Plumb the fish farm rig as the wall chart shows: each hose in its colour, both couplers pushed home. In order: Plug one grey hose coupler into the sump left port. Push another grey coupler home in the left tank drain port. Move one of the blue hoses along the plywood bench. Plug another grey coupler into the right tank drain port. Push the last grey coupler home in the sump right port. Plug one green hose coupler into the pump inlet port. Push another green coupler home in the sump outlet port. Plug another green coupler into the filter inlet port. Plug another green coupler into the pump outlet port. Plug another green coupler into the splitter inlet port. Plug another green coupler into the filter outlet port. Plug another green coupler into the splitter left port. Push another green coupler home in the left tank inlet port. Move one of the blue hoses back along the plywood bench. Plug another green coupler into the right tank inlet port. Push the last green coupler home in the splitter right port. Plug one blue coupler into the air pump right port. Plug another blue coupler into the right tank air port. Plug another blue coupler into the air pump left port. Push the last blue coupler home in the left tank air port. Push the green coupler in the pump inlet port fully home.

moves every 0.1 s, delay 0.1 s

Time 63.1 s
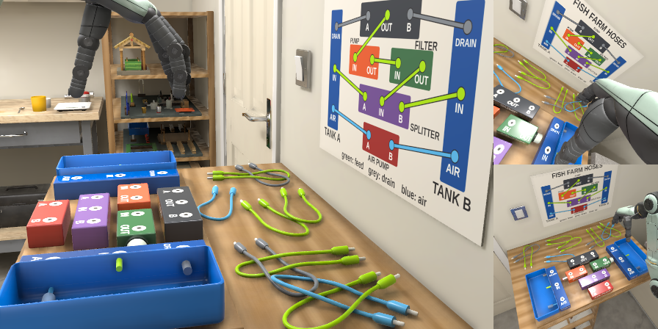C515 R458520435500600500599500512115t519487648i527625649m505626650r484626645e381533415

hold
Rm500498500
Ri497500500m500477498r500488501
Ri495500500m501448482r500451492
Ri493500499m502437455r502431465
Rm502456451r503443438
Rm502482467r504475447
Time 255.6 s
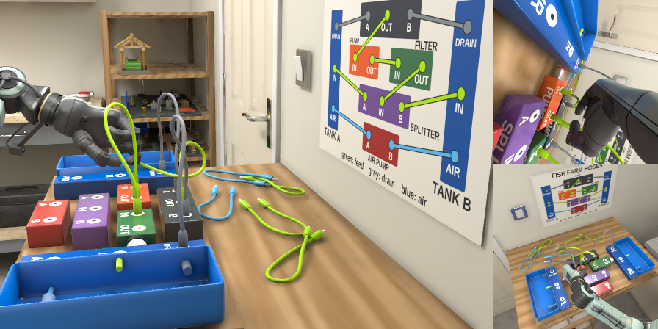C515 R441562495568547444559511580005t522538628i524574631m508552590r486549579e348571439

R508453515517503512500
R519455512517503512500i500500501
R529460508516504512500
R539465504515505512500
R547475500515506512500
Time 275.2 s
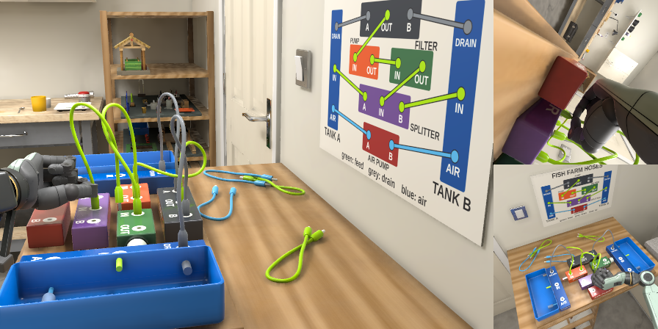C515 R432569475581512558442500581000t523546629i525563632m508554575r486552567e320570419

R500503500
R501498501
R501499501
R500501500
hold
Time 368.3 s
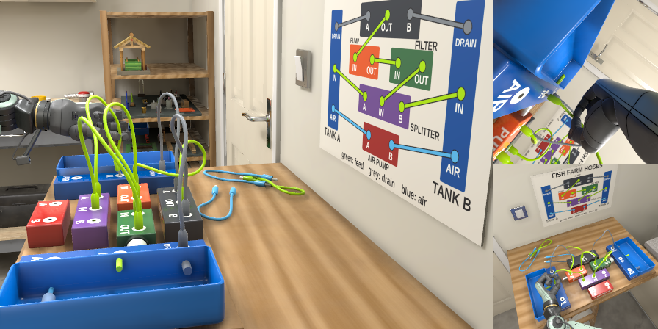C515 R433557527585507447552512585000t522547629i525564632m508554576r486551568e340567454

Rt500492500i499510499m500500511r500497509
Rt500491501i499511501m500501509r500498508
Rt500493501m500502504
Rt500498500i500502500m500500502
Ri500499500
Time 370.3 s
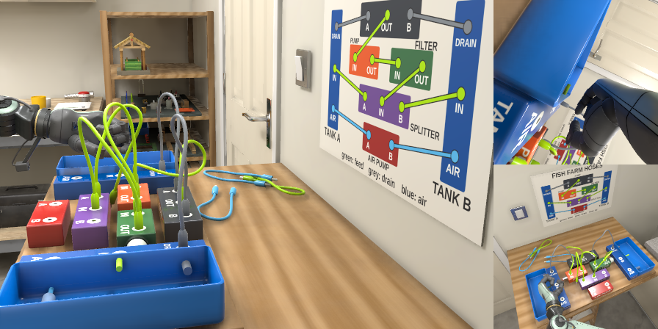C515 R432565526582524448553500585006t522538629i524574631m508552589r487548580e340567452

hold
R502498494502504501500
R503496488504509502500
R505494483506513502500
R506493478508516503500
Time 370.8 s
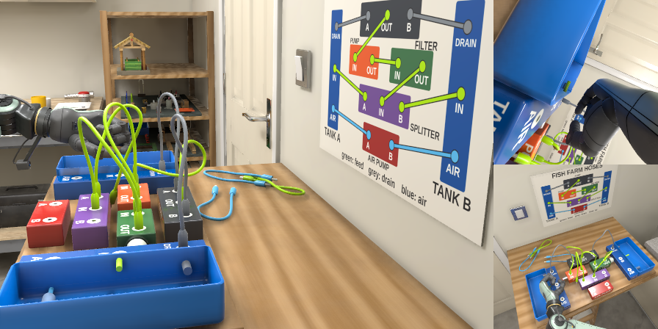C515 R433565522577528442561497579006t522538629i524574631m508552589r487548580e341567454

R507492474509518503500
R507492473509520503500
R507492474509520503500
R507493475508519503500
R506496480507517503500
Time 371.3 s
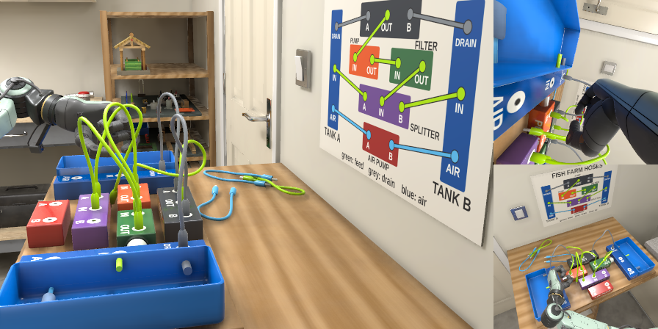C515 R436561507551543426585490552006t522538629i524574631m508552589r487548580e347564460

R506500485506513502500
R505504489503507501500
R504507490
R502505494
hold
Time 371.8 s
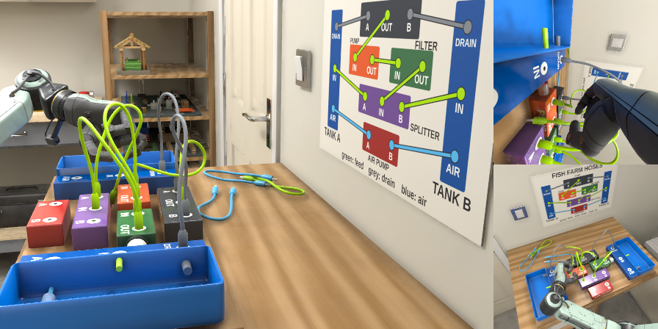C515 R438563500538550422592489538006t522538629i524574631m508552589r487548580e349563460

hold
hold
R502504496
R504508492
R504507490
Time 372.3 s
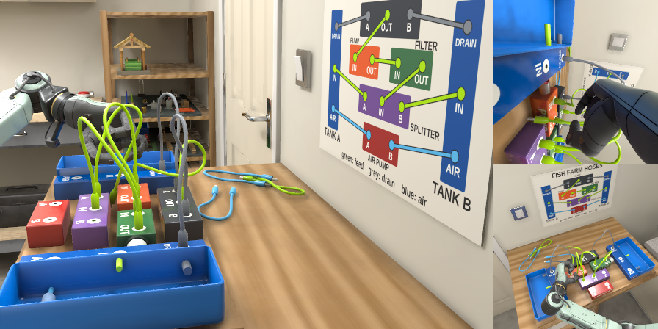C515 R438564498538550422592489538006t522538629i524574631m508552589r487548580e349564459

R504504491
R503503492
R503503492499501500500
hold
R501501498500500500500
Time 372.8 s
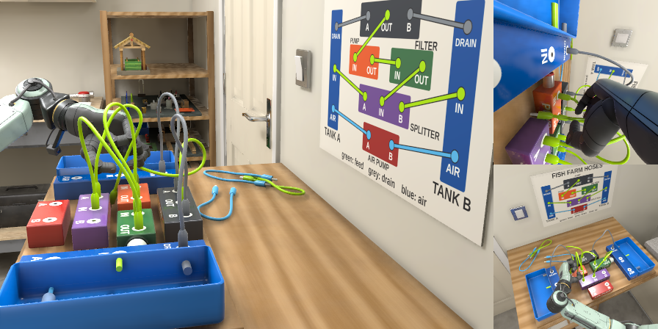C515 R440566494537549421592489537006t522538629i524574631m508552589r487548580e348565456

hold
hold
hold
Ri500498500
Rt500504500i500495500
hold
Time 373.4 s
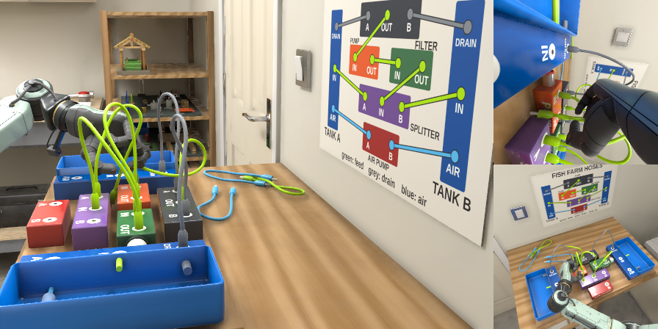C515 R440566494538549422592489537006t522538629i524574631m508552589r487548580e348565456

Rt500504500i501495500
Rt500503500i501495500
Rt500503500i501495500
Rt500503500i501494500
Rt500504500i501494499
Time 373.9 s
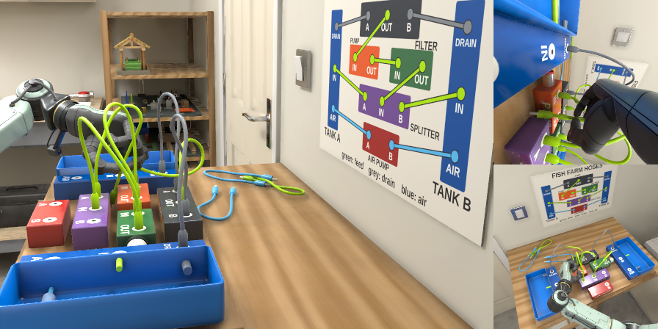C515 R440566494538549422592489537000t522544629i525567632m508552589r487548580e348565456

Rt500505500i500499499
Rt500502499
Rt501509494i502489493m500500498r500501498
Rt502517489i504479488m500500496r500500496
Rt504524484i506474482
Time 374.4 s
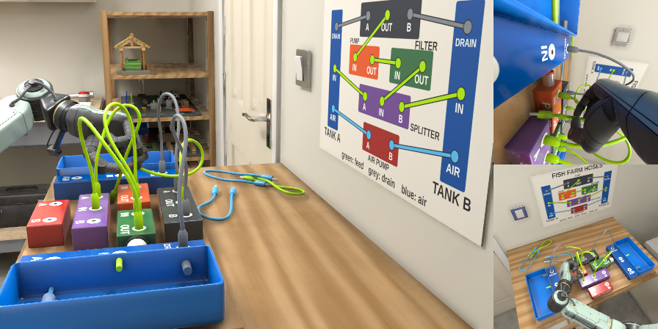C515 R440566494538549422592489537000t523546629i525565631m508552588r487549579e348565456

Ri505477484m500500496r500500496
Rm500500496r500500497
Rm500500496r500500497
Rm500500496r500501497
R500499500m500500496r500501497
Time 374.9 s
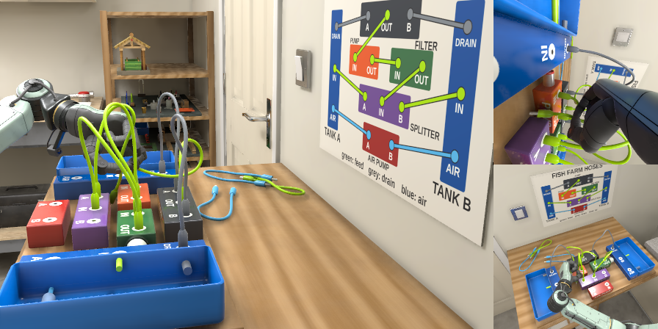C515 R440566494538550422592489537000t524547628i525563630m508552582r487548573e348565456

R498492500m500500496r500501497
R496484500m500501497r500501497
R496480500
R496480500m500501499r500501498
R499485498499500501500i505478485m500501499r500502499
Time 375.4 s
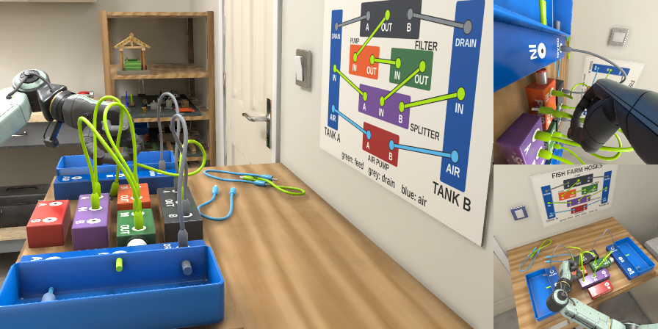C515 R439559494538550422592489538000t524547628i525563630m508553577r487550568e349564458

R503491497497499503500
R505493496497499504500
R505494496498499503500i505478484
R503497498499499502500t503524484
hold
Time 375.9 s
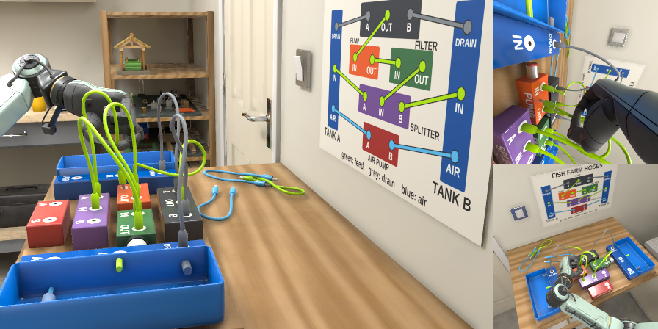C515 R440555492537548421592495539000t524547629i525562630m508554576r487552567e351563459

hold
R500503500
R500506501
hold
hold
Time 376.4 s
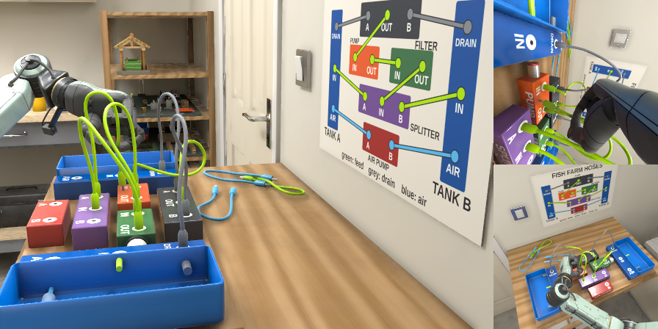C515 R440556492537549421592496540000t524547629i525562630m508554576r487552567e351563459

hold
R500501500
Rt502521486i504481486m500500501r500499501
Rt500510493i502492494m500499506r500498505
Rt499497498i499506499m499501509r500499506
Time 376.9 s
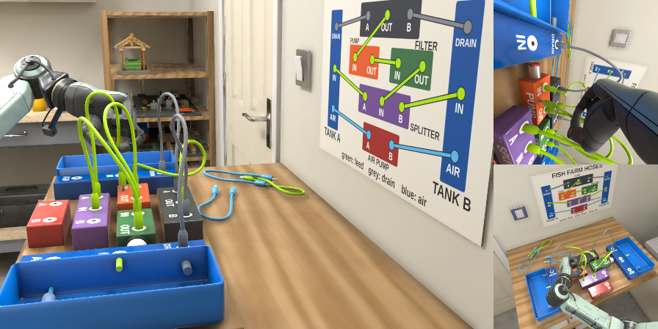C515 R440556492537549421592496540000t524547629i526562630m508554576r487551568e351563459

Rt498492500i498511500m499499511r500497509
Rt498491501i497511501m500499508r500498508
Rm500500503
Rt500498500i500502500m500500501
Rt500501500
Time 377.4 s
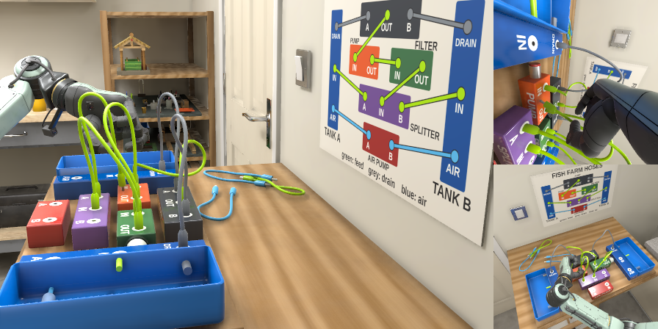C515 R440557492537549421592496540007t522538629i524575631m508553589r487548579e351563459

Ri500499500
hold
hold
hold
R499502501501503500500
